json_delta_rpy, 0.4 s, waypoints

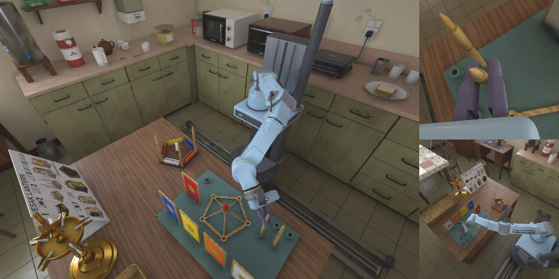R 699 493 158, 28 81 -51, 94 -33 0, 11. Base. Camera 1034 595 843, -48 -54 -69, -72 69 -3

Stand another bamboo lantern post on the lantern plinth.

{"arm": {"position": {"x": 0.3, "y": -3.6, "z": 36.9}, "rotation": {"roll": 0.0, "pitch": 0.1, "yaw": -0.5}, "grip": 0.00}}
